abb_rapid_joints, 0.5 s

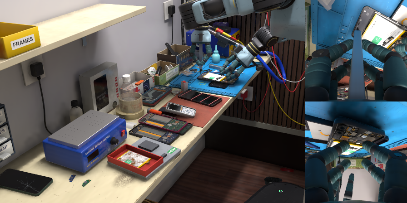R joints 18 44 -70 123 3 -50 -49, 379 -22 44, 54 47 -70, -66 75 -1, 20, tips 18 -18 131, 19 18 131, -19 18 131, -19 -18 131. L joints 70 6 -87 66 -108 94 -82, 479 22 87, -9 17 -98, -79 -61 -3, 7, tips 18 13 131, 19 -10 131, -19 -4 129, -19 6 130. Torso joints 690. Base. Camera -528 1255 645, 66 -62 -42, -70 -71 -5
T_ROB_R: MoveAbsJ [18.3,43.6,-69.5,123.2,3.2,-49.7,-49.3], vmax, fine, tool0;
T_ROB_R: g_MoveTo 20.0;
T_ROB_R: Set_thumb [18.4,-18.1,130.7];
T_ROB_R: Set_index [18.6,18.1,130.8];
T_ROB_R: Set_middle [-18.6,17.5,130.9];
T_ROB_R: Set_ring [-18.6,-18.1,131.0];
T_ROB_L: MoveAbsJ [70.5,5.8,-86.9,66.1,-108.2,94.1,-81.6], vmax, fine, tool0;
T_ROB_L: g_MoveTo 7.0;
T_ROB_L: Set_thumb [18.5,13.4,130.8];
T_ROB_L: Set_index [18.6,-9.8,130.9];
T_ROB_L: Set_middle [-18.6,-4.4,129.3];
T_ROB_L: Set_ring [-18.6,5.7,130.1];
Set_torso [690.4];
Set_base [0.0,0.0,0.0];

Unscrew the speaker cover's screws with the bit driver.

T_ROB_R: MoveAbsJ [18.2,43.4,-69.7,121.4,3.8,-48.3,-49.3], vmax, fine, tool0;
T_ROB_R: g_MoveTo 25.5;
T_ROB_R: Set_thumb [21.4,-22.1,133.2];
T_ROB_R: Set_index [18.6,19.8,131.9];
T_ROB_R: Set_middle [-18.6,17.7,131.0];
T_ROB_R: Set_ring [-18.6,-18.3,131.1];
T_ROB_L: MoveAbsJ [75.7,9.2,-95.5,74.4,-111.8,83.5,-149.0], vmax, fine, tool0;
T_ROB_L: g_MoveTo 0.0;
T_ROB_L: Set_thumb [18.0,-1.9,123.9];
T_ROB_L: Set_index [16.6,14.4,117.8];
T_ROB_L: Set_middle [-18.6,14.9,117.8];
T_ROB_L: Set_ring [-18.6,-14.9,118.3];
Set_torso [689.3];
Set_base [-0.1,-0.1,0.0];
